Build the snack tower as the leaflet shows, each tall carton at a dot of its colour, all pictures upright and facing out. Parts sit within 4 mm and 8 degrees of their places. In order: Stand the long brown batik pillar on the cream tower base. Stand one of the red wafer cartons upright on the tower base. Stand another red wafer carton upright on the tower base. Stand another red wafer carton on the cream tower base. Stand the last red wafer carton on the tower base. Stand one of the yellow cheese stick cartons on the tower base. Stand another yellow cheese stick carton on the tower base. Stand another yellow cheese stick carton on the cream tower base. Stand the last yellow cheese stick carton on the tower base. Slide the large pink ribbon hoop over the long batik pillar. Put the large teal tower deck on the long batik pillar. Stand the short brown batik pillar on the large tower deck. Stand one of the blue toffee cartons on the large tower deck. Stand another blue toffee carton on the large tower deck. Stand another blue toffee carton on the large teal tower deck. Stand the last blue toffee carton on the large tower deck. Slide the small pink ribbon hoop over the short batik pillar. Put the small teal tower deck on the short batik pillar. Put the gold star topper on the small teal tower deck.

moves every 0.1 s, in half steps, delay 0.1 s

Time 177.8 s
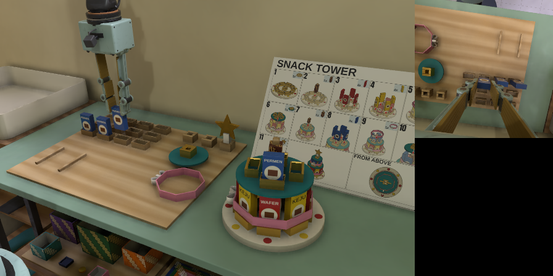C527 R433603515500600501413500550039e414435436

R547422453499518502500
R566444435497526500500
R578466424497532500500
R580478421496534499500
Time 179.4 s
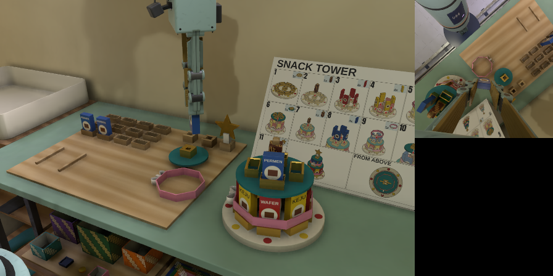C527 R493581455498600502482497598039e429421391

R581492417495534496500
R579494420494532498500
R576498423494532498500
R571502429495530496500
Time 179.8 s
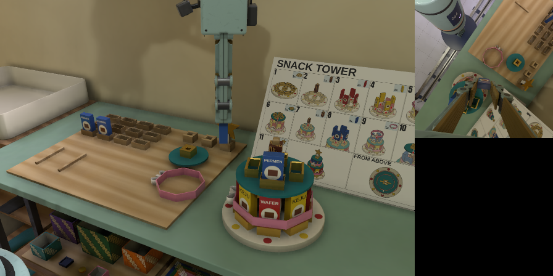C527 R509579439498600502506498600039e434421385

R562510437495526496500
R550518448495520496500
R533524470495512496500
R516522484495506496500
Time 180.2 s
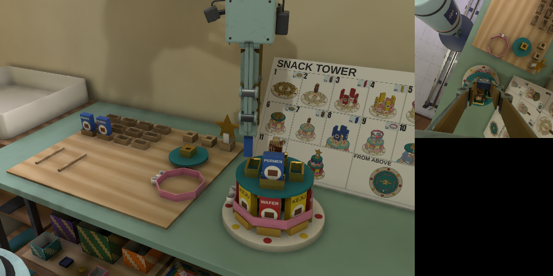C527 R521582427498600502522499597039e440422383

R504514495
hold
hold
hold
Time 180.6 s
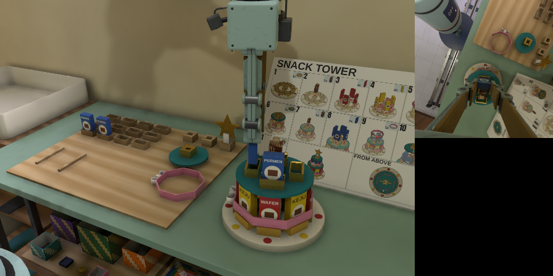C527 R522584426500600500524500597039e442423383

R502506501
R502512501
R502518501
R500520500
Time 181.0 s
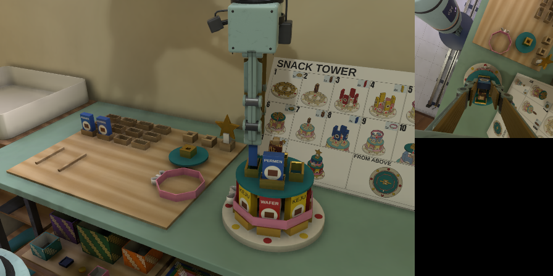C527 R522586426500600500524500597039e443423384

R500524500
R500524500
R502522501
R500516500
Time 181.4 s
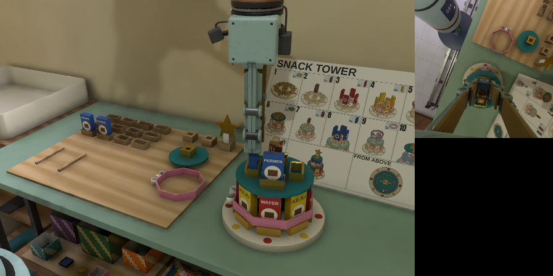C527 R522590426500600500524500597039e446425385

R500508500
hold
R501504498
hold
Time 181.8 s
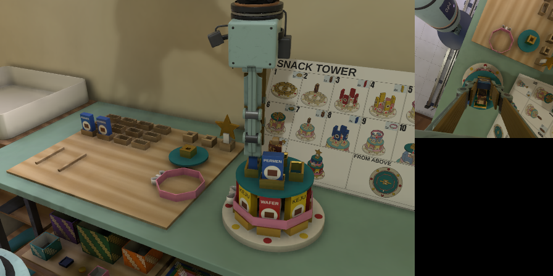C527 R522592426500600500524500597039e447425386

R500504500502500501511
R500504500
hold
hold
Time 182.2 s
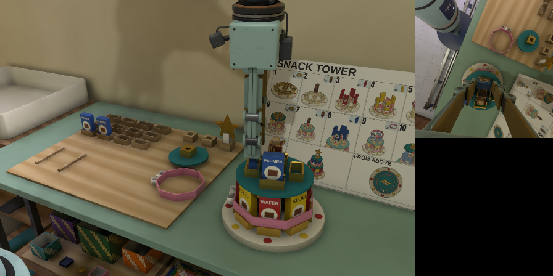C527 R522592426499600501524499597050e448425386

R500496500
R500486500
R500468500
R497438503
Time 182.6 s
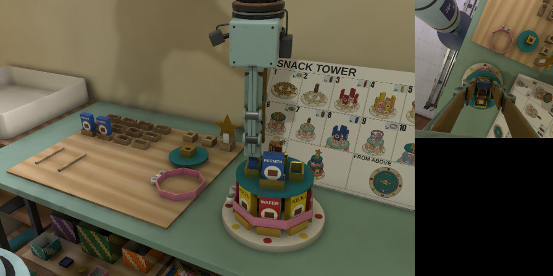C527 R522590426499600501524499597050e447425386

R490416510
R463422532499502502500
R439448559499504502497
R422480576499506502500
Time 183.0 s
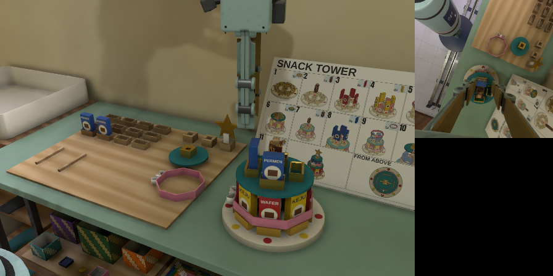C527 R518575430500600501525499597050e437421382

R414500579499506502496
R413516581500506503500
R413522581503506503500
R412524578505508504500
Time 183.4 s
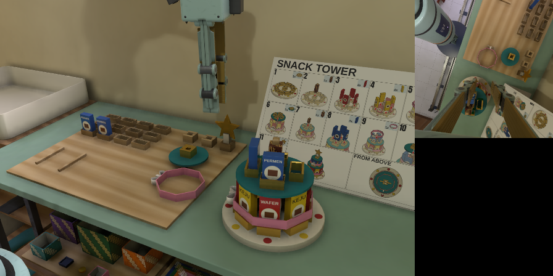C527 R501576447501600498529501596046e429420386

R414524579505508504500
R413524581503506505500
R413524581503506505496
R414524579505506504500
